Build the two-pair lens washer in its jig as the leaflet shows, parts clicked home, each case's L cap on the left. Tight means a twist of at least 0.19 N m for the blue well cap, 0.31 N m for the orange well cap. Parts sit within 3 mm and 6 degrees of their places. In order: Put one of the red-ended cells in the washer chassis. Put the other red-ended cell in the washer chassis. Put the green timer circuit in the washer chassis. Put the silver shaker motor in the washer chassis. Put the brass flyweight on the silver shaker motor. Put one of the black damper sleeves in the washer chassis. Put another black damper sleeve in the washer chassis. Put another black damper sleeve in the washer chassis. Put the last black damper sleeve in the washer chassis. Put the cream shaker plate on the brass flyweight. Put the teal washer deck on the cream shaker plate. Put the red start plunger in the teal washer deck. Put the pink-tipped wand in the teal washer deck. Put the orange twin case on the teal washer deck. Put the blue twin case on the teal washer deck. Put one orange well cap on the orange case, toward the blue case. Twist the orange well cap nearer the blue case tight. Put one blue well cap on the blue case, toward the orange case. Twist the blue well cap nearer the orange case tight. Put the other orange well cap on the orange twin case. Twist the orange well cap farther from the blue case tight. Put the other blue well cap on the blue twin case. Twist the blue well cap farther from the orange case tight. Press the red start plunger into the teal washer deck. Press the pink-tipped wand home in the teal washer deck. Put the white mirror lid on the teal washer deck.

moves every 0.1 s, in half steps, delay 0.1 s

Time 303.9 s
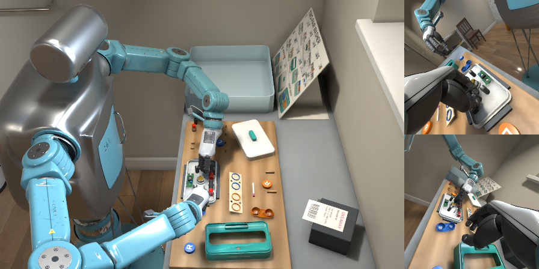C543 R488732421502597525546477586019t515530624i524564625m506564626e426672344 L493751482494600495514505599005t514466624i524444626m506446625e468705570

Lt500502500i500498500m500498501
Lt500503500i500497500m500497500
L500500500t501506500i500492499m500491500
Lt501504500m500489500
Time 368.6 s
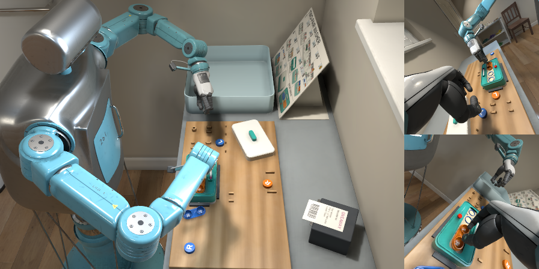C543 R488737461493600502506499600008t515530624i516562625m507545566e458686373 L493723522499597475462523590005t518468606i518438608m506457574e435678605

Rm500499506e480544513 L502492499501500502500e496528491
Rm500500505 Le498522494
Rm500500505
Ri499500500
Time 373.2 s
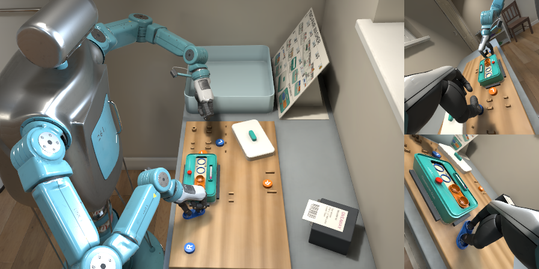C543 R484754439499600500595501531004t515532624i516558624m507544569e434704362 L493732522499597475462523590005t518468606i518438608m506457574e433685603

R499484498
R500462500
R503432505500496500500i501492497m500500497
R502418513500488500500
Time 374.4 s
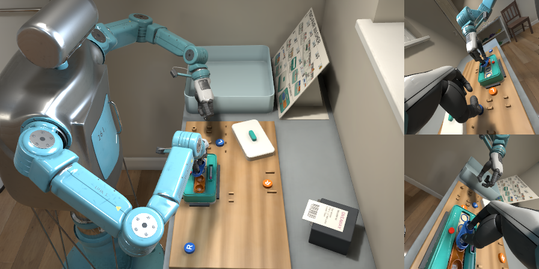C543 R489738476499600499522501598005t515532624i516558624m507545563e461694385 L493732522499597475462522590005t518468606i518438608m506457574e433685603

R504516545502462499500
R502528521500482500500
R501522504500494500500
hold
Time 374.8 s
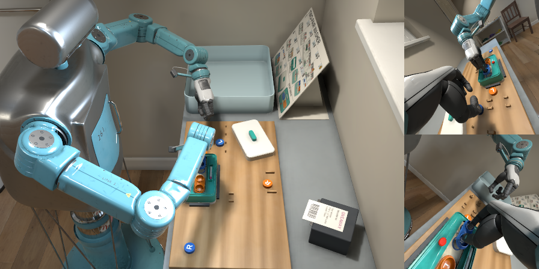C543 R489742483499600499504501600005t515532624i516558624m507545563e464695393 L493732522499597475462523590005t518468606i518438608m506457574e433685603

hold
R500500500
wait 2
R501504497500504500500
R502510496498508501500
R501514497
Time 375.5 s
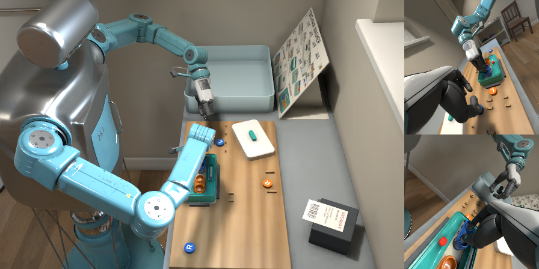C543 R489743482499600500506501600005t515532624i516558624m507545563e463696392 L493732522499597475462523590005t518468606i518438608m506457574e433685603

R500514500499502498500
hold
hold
hold
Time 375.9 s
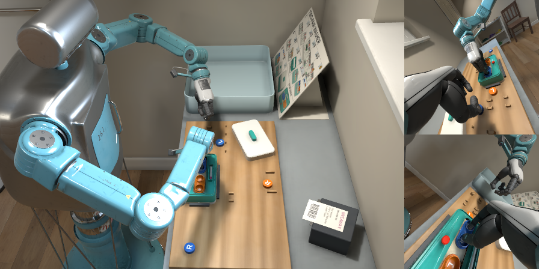C543 R490745482500600499508501600005t515532624i516558624m507545563e463697392 L493732522499597475462523590005t518468606i518438608m506457574e433685603

R500508500
R500516500
R499522498
R499526498
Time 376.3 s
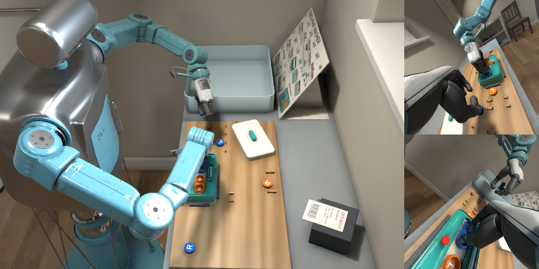C543 R490746482500600499508501600005t515531624i516557624m507545563e463697393 L493732521499597475462523590005t518468606i518438608m506457574e433685603

R499526498
hold
hold
R499514496
R499502496t501507499i501495499
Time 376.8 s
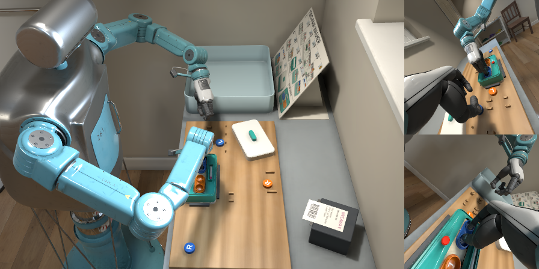C543 R490746482500600499508501600005t515531624i516558624m507545563e463697393 L493732521499597475462523590005t518468606i518438608m506457574e433685603

R499500498t500502500i500498500
R499500498t500499500i500500499
Rt500499500i500500499
hold
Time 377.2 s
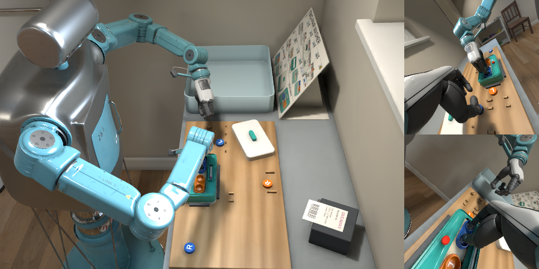C543 R489746482500600499508501600007t515530624i516559624m507545563e463697392 L493732522499597475462523590005t518468606i518438608m506457574e433685603

hold
Ri500499500
hold
Rt500500499
hold
Ri500498500
hold
Lt500503504i499496506m500500504
Lt500515514i500483515m499497520
Lt499529518i502468517m498477542
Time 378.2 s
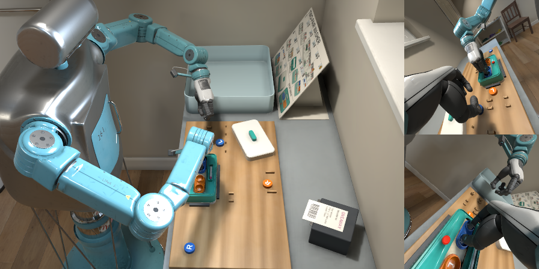C543 R490745482500600499508501600007t515530623i516559625m507545563e463697392 L493732522499597475462523590008t518470608i517435612m506457577e433685603

Rt500500501i500498499 Lt498538512i507463509m498448545
Lt499530504i505477502m501446529
Lt498517499i504489499m502459509
Li502497499m502480500
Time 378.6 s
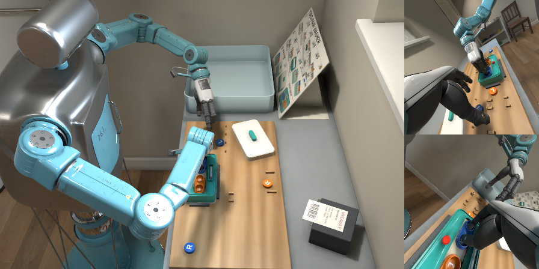C543 R490746482500600499508501600007t515530624i516559624m507545563e463697392 L493732522499597475462523590092t517509624i522396625m505407626e433685603

hold
Rt500501499
Lt500495501i501500500m500501500
R501486497t501501499i501498499 Lt500489501i500505500m500507500
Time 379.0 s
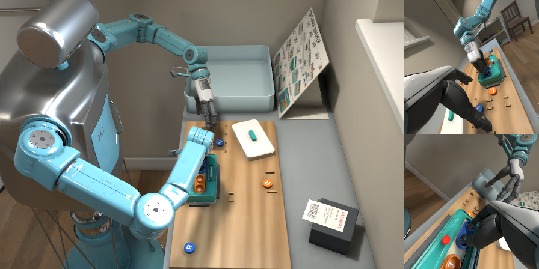C543 R490746482500600499508501600007t515530624i516559624m507545563e463697392 L493732522499597475462523590096t515512623i524397625m506394625e433685603

R499464491501502502500 Lt500485501i500510500m500512500
R499460460506508501500e491478453 Lt500487500m500512500
R498470422509514499500t500500501i499502501m500500502 Lt500488500i500505498m500512500
R498482396512518499500i499505501m500497504 Lt499487500i500506499m500512500
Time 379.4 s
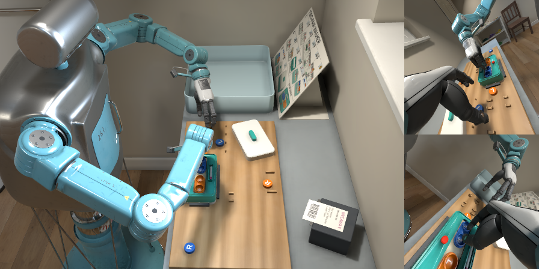C543 R490739476500600501512499599006t516531623i517557623m507545563e460694383 L493732522499597475462523590073t516496624i524408626m506406625e433685603

R496486390514520500500t500499501i499505502m499500505 Lt500487500i500511500m500512500
R498488389516522502500i499504501m499500504 L499504491505486504500t500494500i500512500m500512500
R498488389514522503500m499502505 L497510481510464508500t500497500i500512500m500507500
R498488393513520501500m500500506 L494512470514450510500t500498500i500505500m500505500
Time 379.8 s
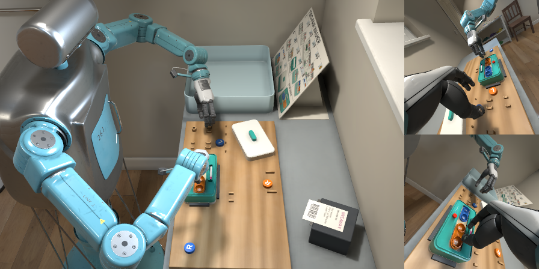C543 R489736453500599512527488596009t515530624i515563625m506544568e443691361 L493733520499597478455519587048t515484624i524420625m506421625e434685602

R498488400511518502500 L494512466514442510500i500504500m500504500
R499490405512518504500m500499504 L496514465514436510500t500501500i500501500m500501500
R499492412511516502500m500500502 L496516462514430507500t500496499i500504499m500502499
R498494425508514502500m500500501 L498514461516428506500t499500500i500501500m500501500
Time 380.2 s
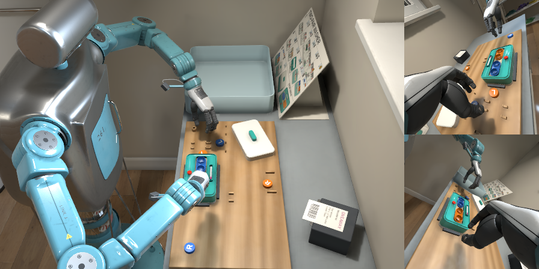C543 R488733432501598521540480589009t515529624i515564625m506543574e427685349 L492736513499599488421506561043t515483624i524424625m506425625e439693597

R499494445507510503500 L499514462515426504500t500496500i500502500m500502500
R501496466504506502500 L498514465514434503500t500500501i500499500m500500501
R500498486 L498510472512448499500
L498506482509466499500t500501500
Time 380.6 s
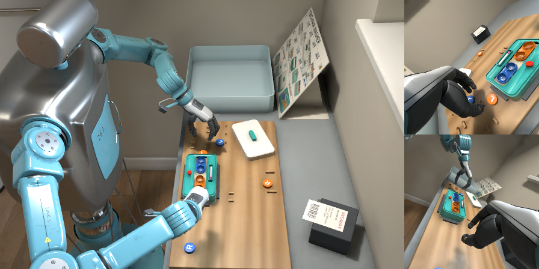C543 R488732421502597525546477586009t515529624i515564625m506544574e421682346 L491739506500600497401500516039t515480625i524426625m506426625e449706579

L497504492504484499500
hold
hold
hold
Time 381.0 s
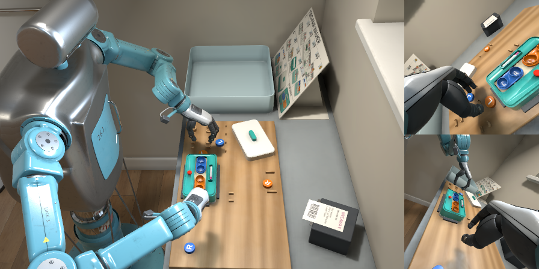C543 R488732421502597525546477586009t515529624i515564625m506544574e421682346 L491739504501600500400501505040t515481624i524425625m506426626e451708576

hold
L498524494
L498548489501500502500
L497560492
L498560497
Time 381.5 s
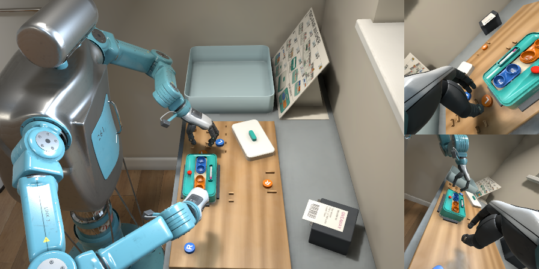C543 R488732421502597525546477586009t515529624i515564625m506544574e421682346 L491746503500600501400500505040t515481624i524425625m506426626e448712575

L500548500
L500530500
L500514500
L500504500
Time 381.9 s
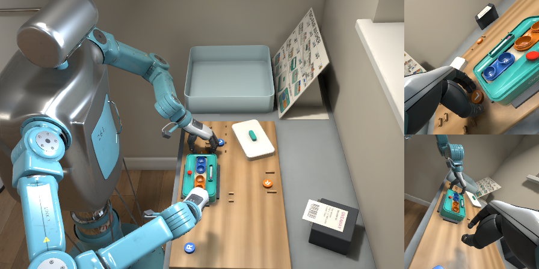C543 R488732421502597525546477586009t515529624i515564625m506544574e421682346 L490755503500600501400500505040t515481624i524425625m506426626e446714575

hold
Lt500497500i500502501m500503500
Lt500494500i500504501m500506500
Li500505500
Lt500495500i500507500m500506500
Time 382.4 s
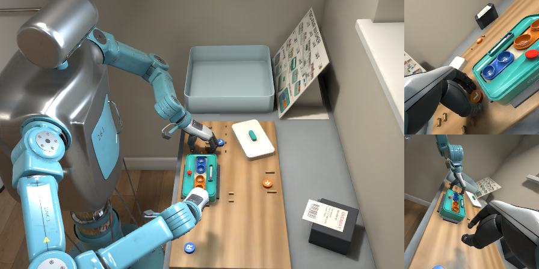C543 R488732421502597525546477586009t515529624i515564625m506544574e421682346 L490755503500600500400500505032t515476624i524428626m506431626e446714575

Lt500496500i500507500m500506500
Lt500496500i500506500m500506500
Lt500500499i500503499m500501499
Lt500493498i500504498m500502498
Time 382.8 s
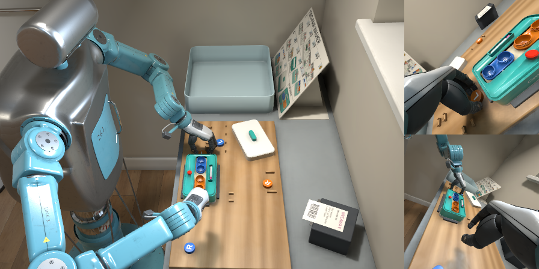C543 R488732421502597525546477586009t515529624i515564625m506544574e421682346 L490755503500600500400500505026t515475625i524433626m506435626e446714575

Lt501486496i499506498m500505497
Lt502482496i499508498m500507498
Lt502484496m500507498
hold
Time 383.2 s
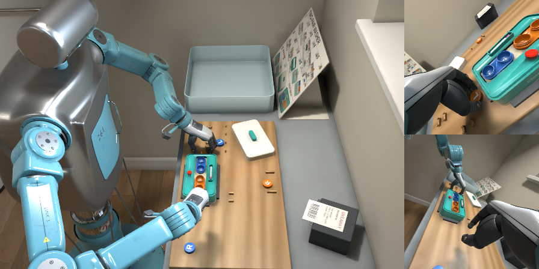C543 R488732421502597525546477586009t515529624i515564625m506544574e421682346 L490755503500600501400500505024t515473624i524433625m506435625e446714575

hold
Lt501493498i499504499m500503499
Lt500499500i499500500m499500500
Lt500501500i500499500m500499500
Lt500501500i500498500m500498500
L501502497t500502500i500497500m500498500
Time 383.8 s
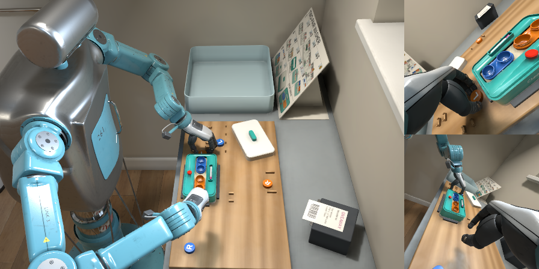C543 R488732421502597525546477586009t515529624i515564625m506544574e421682346 L490755503500600500400500505027t515475624i524432625m506434625e446714575

L499502496t500497500i499502500m500501500
L499500496t501491498i499505499m500505498
Lt501485497i499508499m500508498
Lt501484496i499508498m500508497
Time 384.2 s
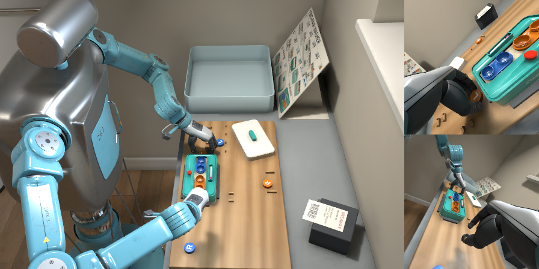C543 R488732421502597525546477586009t515529624i515564625m506544574e421682346 L490755502500600500400500505025t515474624i524432625m506435625e446714574

hold
Li499508498
hold
hold
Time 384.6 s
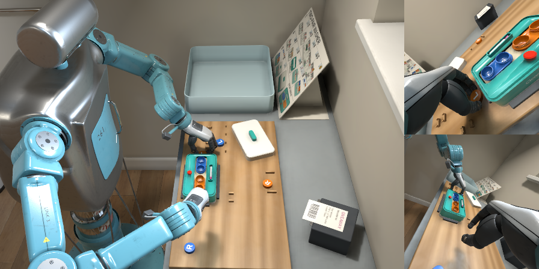C543 R488732421502597525546477586009t515529624i515564625m506544574e421682346 L490755502500600501400500505024t515473624i524433625m506435625e446714574

L500482500
L500458500500502500500
L500432493500506500500
L501420480500514500500
